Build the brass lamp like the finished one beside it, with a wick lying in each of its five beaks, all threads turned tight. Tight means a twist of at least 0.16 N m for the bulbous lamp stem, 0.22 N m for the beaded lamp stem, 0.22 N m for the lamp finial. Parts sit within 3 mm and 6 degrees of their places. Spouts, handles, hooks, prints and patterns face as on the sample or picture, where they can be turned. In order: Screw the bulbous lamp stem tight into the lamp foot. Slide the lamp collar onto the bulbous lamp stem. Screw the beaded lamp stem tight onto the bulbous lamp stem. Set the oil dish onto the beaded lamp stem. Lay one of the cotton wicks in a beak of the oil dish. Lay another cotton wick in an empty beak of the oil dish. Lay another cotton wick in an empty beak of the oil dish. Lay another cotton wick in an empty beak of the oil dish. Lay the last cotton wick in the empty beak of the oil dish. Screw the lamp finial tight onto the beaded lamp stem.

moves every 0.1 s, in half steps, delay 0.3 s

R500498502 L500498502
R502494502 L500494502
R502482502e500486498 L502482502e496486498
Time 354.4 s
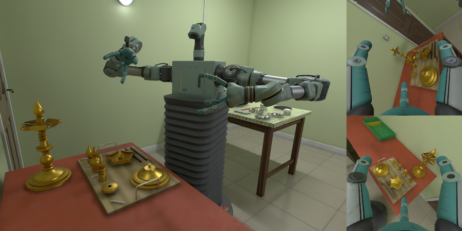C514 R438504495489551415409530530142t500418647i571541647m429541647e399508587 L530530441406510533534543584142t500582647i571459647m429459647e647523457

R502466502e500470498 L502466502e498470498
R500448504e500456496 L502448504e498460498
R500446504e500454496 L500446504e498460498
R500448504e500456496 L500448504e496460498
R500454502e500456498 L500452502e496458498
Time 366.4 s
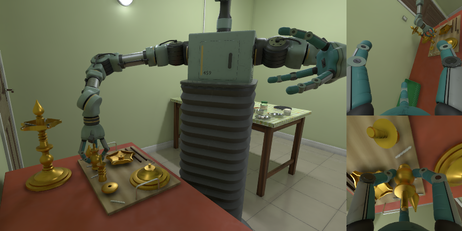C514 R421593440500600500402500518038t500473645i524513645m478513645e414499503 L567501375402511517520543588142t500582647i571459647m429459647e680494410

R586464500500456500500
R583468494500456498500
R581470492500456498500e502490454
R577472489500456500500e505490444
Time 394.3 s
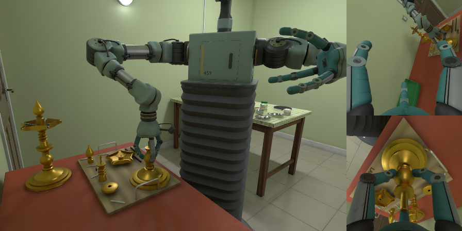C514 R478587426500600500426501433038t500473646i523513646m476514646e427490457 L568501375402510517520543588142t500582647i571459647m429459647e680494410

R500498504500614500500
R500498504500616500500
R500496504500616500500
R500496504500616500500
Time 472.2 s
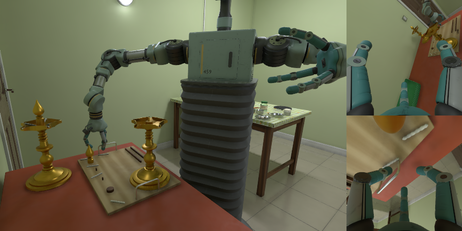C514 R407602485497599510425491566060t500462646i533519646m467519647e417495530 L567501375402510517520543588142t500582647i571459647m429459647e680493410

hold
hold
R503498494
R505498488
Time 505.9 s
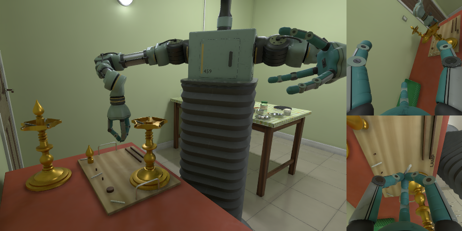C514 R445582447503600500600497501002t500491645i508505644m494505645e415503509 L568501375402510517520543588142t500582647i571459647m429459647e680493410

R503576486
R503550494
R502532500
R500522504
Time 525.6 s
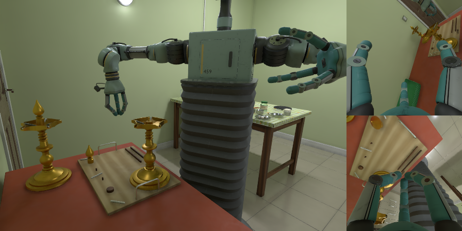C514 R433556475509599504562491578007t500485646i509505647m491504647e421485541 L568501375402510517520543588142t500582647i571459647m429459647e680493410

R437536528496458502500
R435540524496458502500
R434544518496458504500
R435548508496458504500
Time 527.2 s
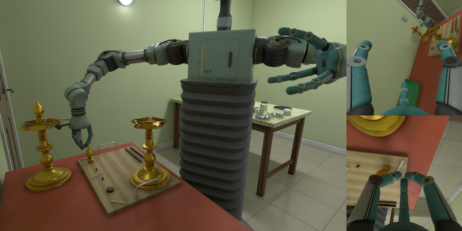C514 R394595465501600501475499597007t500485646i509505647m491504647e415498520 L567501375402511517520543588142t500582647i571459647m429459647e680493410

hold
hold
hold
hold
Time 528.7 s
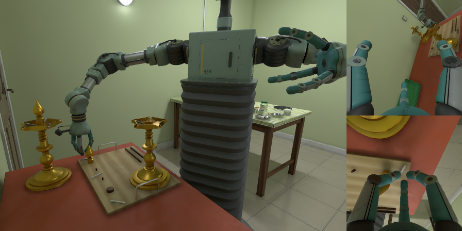C514 R395602464500600501474499597021t500481646i515509647m485509647e416501517 L568501375402511517520543588142t500582647i571459647m429459647e680493410

hold
R502504502
hold
hold
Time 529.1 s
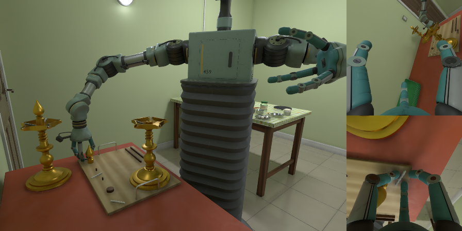C514 R395607464500600500474500597024t500480646i517510646m482510646e416504515 L568501375402510517520543588142t500582647i571459647m429459647e680493410

hold
Rt500504500i496498500m504498500
hold
Rt500505500
Rt500504500i495498500m505498500
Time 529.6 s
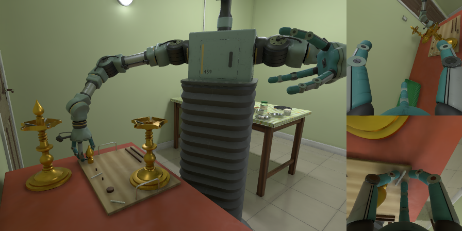C514 R395607464500600500474500597024t500480646i517510646m483510646e416504515 L568501375402510517520543588142t500582647i571459647m429459647e680493410

Rt500504500i495498500m505498500
Rt500504501i495498500m505498500
Rt500504500i494497499m506497499
Ri495498499m506497499
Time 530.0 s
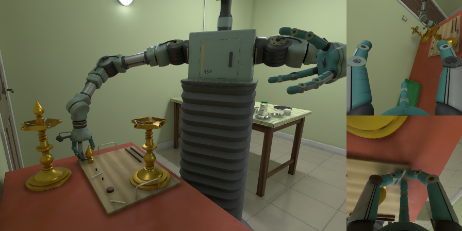C514 R395607464500600500474500597017t500486646i515508647m483509647e416504515 L568501375402510517520543588142t500582647i571459647m429459647e680494410

Rm506497499
hold
Rt500502499i497498499m504497498
Rt500507497i492495496m510494495
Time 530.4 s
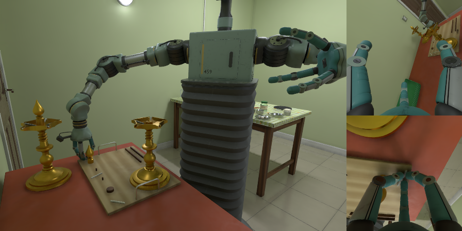C514 R395607465501600500475500597010t500490647i510506647m486508647e416504515 L568501375402510517520543588142t500582647i571459647m429459647e680494410

Rt500506497i493496496m509495495
Rm507496497
hold
hold
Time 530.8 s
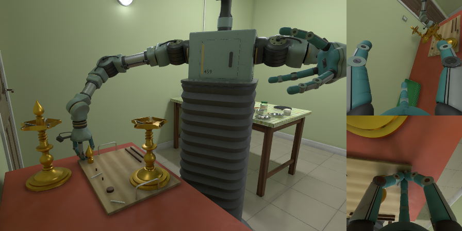C514 R395607464500600500474500597002t500492646i506505645m491507645e416504515 L568501375402510517520543588142t500582647i571459647m429459647e680494410

R500490500
R500474502
R503448510
R508426523
R520406540502498500500
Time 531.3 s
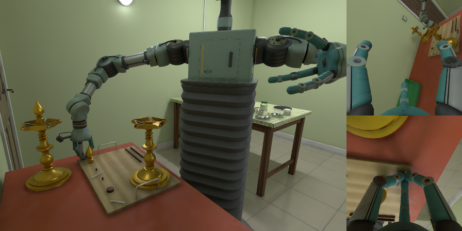C514 R395607464500600500474500597002t500492645i506505645m492506645e416503515 L568501375402510517520543588142t500582647i571459647m429459647e680494410

R529396551
R541394554502498500500
R549396553502500500500
R562400544504498500500
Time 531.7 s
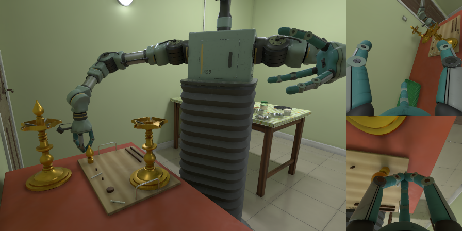C514 R397594469500600500474500596001t500492645i506505645m492506645e417494527 L567501375402511517520543588142t500582647i571459647m429459647e680493410

R571402535504498500500
R580406522504498500500
R588410508504500500500
R595418495504498500500
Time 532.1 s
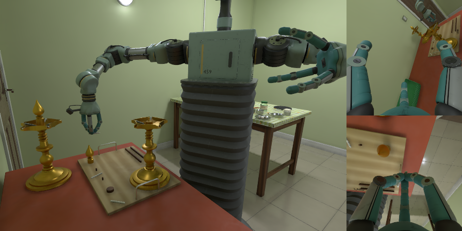C514 R406575478499600502473498596001t500492645i506505645m492506645e421486541 L568501375402510517520543588142t500582647i571459647m429459647e680493410

R598426481504498500500
R601432469504498500500
R602440459504498498500
R603446452504498498500
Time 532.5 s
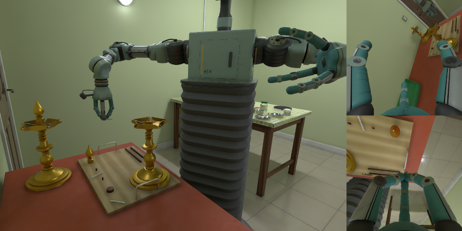C514 R422559479498600504472496596001t500492645i506505645m492506645e423484545 L568501375402510517520543588142t500582647i571459647m429459647e680494410

R602452443504498498500e461520382
R600458437504498500500
R597464431504498500500
R597470427504498500500
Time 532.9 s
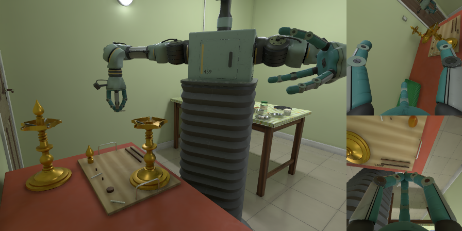C514 R441548471498600506471493595001t500492645i506505645m492506645e417487530 L568501375402510517520543588142t500582647i571459647m429459647e680494410

R596474423
R594478421504500500500
R592480418
R590486416502498500500
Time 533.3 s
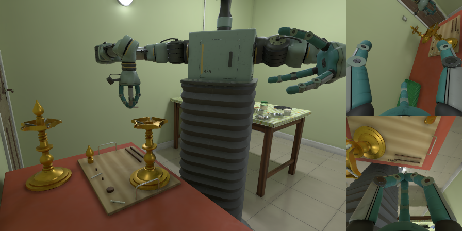C514 R461541456497600509469490595001t500492645i506505645m492506645e414490500 L568501375402511517520543588142t500582647i571459647m429459647e680493410

R588492416
R580500419502498500500
R569504428
R547512450
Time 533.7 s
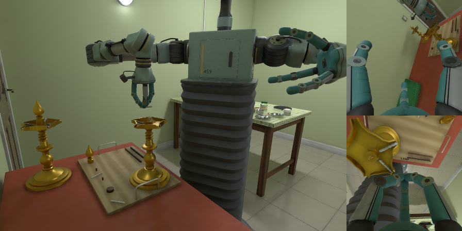C514 R475539442496599511469489594001t500492645i506505645m492506645e420491470 L568501375402510517520543588142t500582647i571459647m429459647e680493410

R527518472
R509516491
R502508500
hold
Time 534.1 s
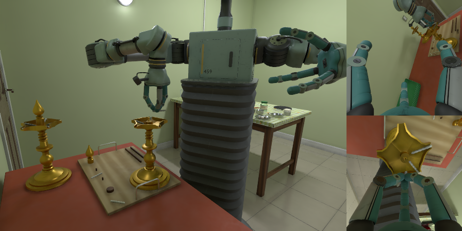C514 R487540429496599512469487594001t500492645i506505645m492506645e428493455 L568501374402510517520543588142t500582647i571459647m429459647e680493410

hold
hold
hold
hold
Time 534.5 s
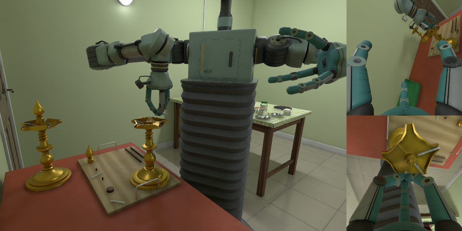C514 R487542429496599511469488594001t500492645i506505645m492506645e429494455 L568501375402510517520543588142t500582647i571459647m429459647e680493410

R498498504
R495498506
hold
hold
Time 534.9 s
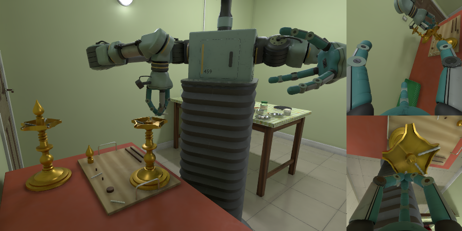C514 R488542428496599511469488594001t500492645i506505645m492506645e428494455 L568501375402510517520543588142t500582647i571459647m429459647e680493410

hold
R500514504500498500500
R499528508
R499532508
R499524506
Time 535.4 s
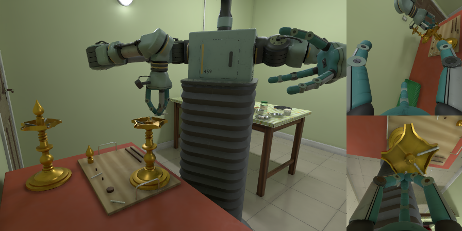C514 R487542429496599511469488594001t500492645i506505645m492506645e428494455 L568501375402510517520543588142t500582647i571459647m429459647e680493410

R499512506
hold
hold
hold
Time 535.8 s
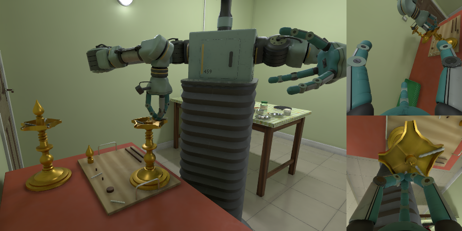C514 R487548429496599511468488594001t500492645i506505645m492506645e428497456 L568501375402510517520543588142t500582647i571459647m429459647e680493410

R498498502t500496500i503502500m501498501
Rm502496500
Rt500496499i503502500
Rt500495500i501500501m499500501
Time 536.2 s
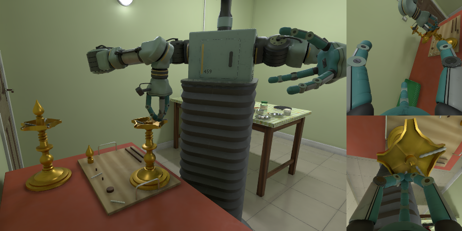C514 R487548430496599511468488594001t500492645i506505645m492506645e428498456 L568501375402510517520543588142t500582647i571459647m429459647e680493410

Rt500496501i500499501
Ri499498500
Ri499498500
Rt500500501i500499501
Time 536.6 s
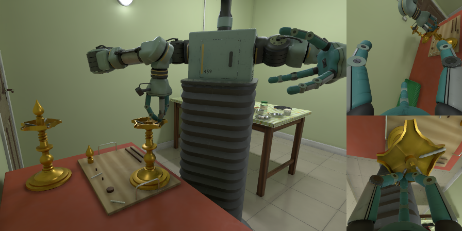C514 R487548429496599511468488594006t500486645i509507646m493503646e428497456 L568501375402510517520543588142t500582647i571459647m429459647e680493410

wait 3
R500478500
R498456498500498498500
R487440491500496498500
R467442485500494498500
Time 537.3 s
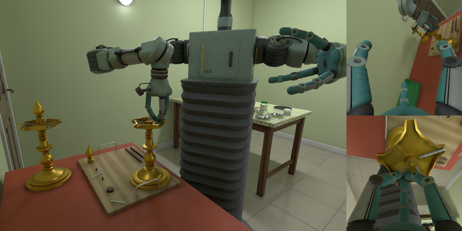C514 R487547429496599511468488594008t500485647i509505647m492504647e428497456 L568501375402510517520543588142t500582647i571459647m429459647e680493410

R434456478498490498500
R406476477498486498500
R389504481498482498500
R387528489496480498500
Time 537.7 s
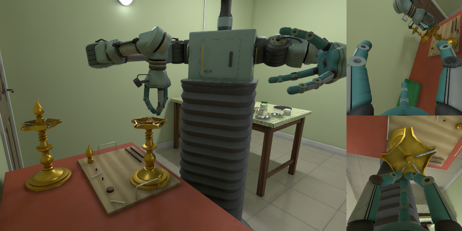C514 R484538427497599511465488593007t500485647i509505647m492504647e426489459 L568501375402510517520543588142t500582647i571459647m429459647e680493410

R394550496496478498500
R399562503496476498500
R409572507496474498500
R413580510494474497500
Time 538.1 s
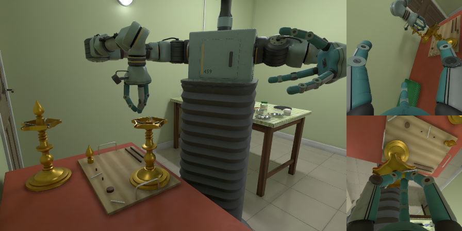C514 R464540423497600510455490589007t500485647i509505647m492504647e419487473 L568501375402510517520543588142t500582647i571459647m429459647e680493410

R420588515494474497500
R424590517494474497500
R430594519494474497500
R436596520494476497500
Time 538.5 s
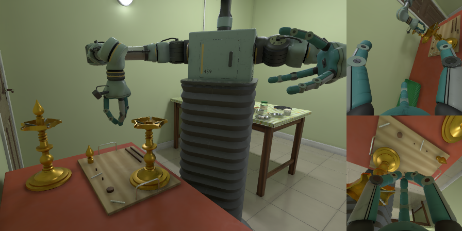C514 R446556424498600507439494579007t500485647i509505647m492504647e416492484 L568501375402510517520543588142t500582647i571459647m429459647e680493410

R442600523494478499500
R446600523494480499500
R450600523496482500500
R456596522496484500500
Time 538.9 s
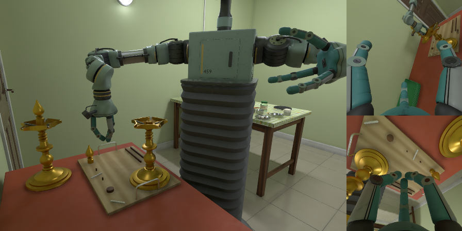C514 R435572427499600504429497570008t500485647i509505647m492504647e415499492 L568501375402510517520543588142t500582647i571459647m429459647e680493410

R470582517496488500500
R485562511
R496534504
R500512502
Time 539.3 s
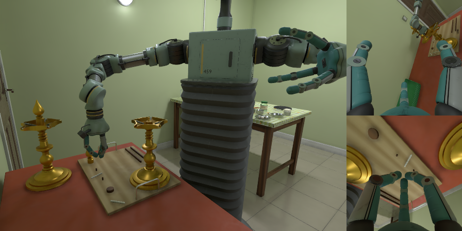C514 R426590431500600502421499561008t500485647i509505647m492504647e416506496 L568501375402510517520543588142t500582647i571459647m429459647e680493410

R500500502500500500500
hold
hold
R500516502t500499500i505503500m494504500
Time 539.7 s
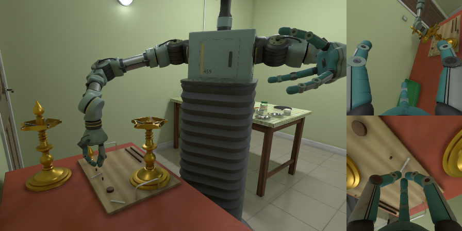C514 R424597432500600501420500560008t500485647i509505647m492504647e417508495 L568501375402510517520543588142t500582647i571459647m429459647e680493410

R500536500498498500500t500495500i509505500m491506500
R502548502m492505500
R502546500t500497500i505503500
R502534502
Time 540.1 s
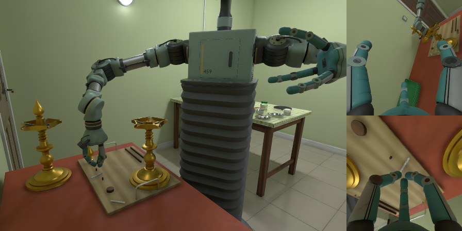C514 R424600432500600501420500560014t500483647i512507647m488507646e417510495 L568501375402510517520543588142t500582647i571459647m429459647e680493410

R500524502
R500512502
hold
hold
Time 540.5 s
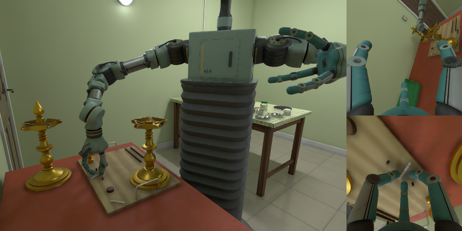C514 R425607432500600500419500559024t500480647i517510647m483510647e419514493 L568501375402510517520543588142t500582647i571459647m429459647e680493410

Ri501500500
hold
Rt500499500
R500504502t500505500i497497500m504498500
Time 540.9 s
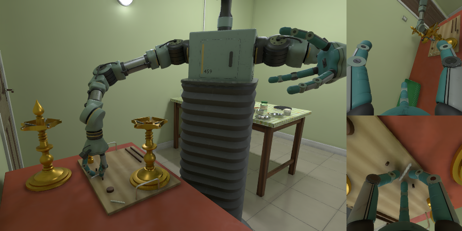C514 R425607432500600500420500559024t500480647i517510646m483510646e419514493 L568501375402510517520543588142t500582647i571459647m429459647e680493410

hold
Ri496497500
Rt500506499i496498500m505496499
Rt500506500i496498500
Ri496498500m505497500
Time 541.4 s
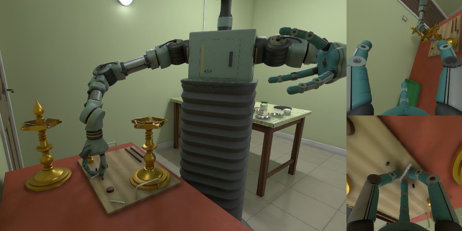C514 R425607432500600500420500559020t500483647i515508646m483511647e419514493 L568501375402510517520543588142t500582647i571459647m429459647e680493410

Ri496498500m505497500
hold
Rm506496499
hold
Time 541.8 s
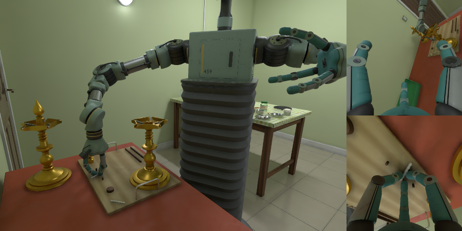C514 R425607432500600501420500560011t500489647i510506647m484509647e419514493 L568501375402510517520543588142t500582647i571459647m429459647e680493410

Rm506496499
Rt500503499i497498499m505497498
Rt500507497i492496496m509495496
Rm509495495
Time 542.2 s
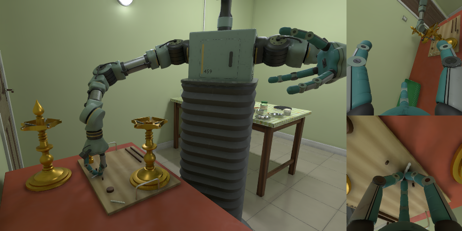C514 R425607432500600501420500560010t500489647i509505647m485508648e419514493 L568501375402510517520543588142t500582647i571459647m429459647e680493410

Ri494496496
hold
hold
R500490502
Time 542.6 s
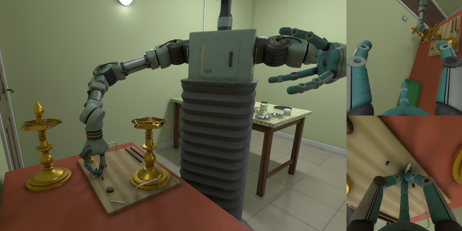C514 R425607432500600501420500559003t500492646i506505646m490507645e419514493 L568501375402510517520543588142t500582647i571459647m429459647e680493410

R500474500
R504446496
R509420491500502502500
R522398484502502502500
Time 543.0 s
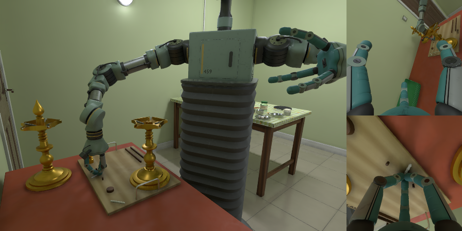C514 R425606431500600500419500559002t500492646i506505645m491507645e418513493 L568501375402510517520543588142t500582647i571459647m429459647e680493410

R532388477504502504500
R545384470
R551386469504500504500
R555388469504500504500
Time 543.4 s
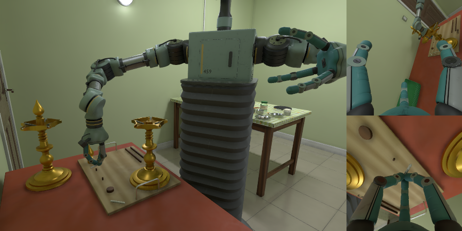C514 R428590429499600501420499560002t500492646i506505645m492507645e416506493 L568501375402510517520543588142t500582647i571459647m429459647e680493410

R561390470504500504500
R567394472504502504500
R573396473504502504500
R578402477506500505500
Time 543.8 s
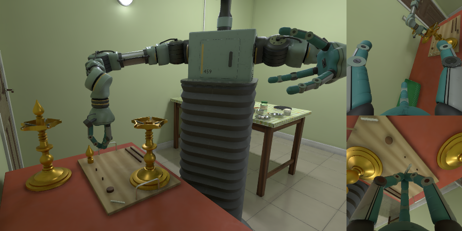C514 R437569423496600503420495560002t500492646i506505645m492507645e416497487 L568501375402510517520543588142t500582647i571459647m429459647e680493410

R584406480506500505500
R594414487
R599422493504502502500
R600440505
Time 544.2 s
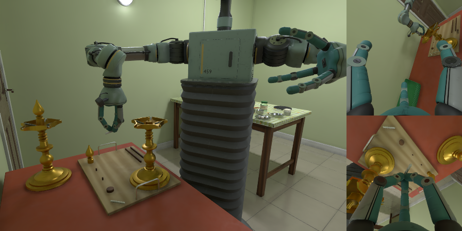C514 R451551418492600505421491560002t500492646i506505645m492507645e418489475 L568501375402510517520543588142t500582647i571459647m429459647e680493410

R591462513502500502500
R567492514
R539514514
R513520509
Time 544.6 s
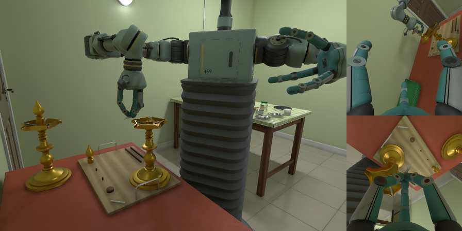C514 R469540417491599507421488561002t500492646i506505645m492507645e424483462 L568501375402510517520543588142t500582647i571459647m429459647e680493410

hold
hold
hold
hold
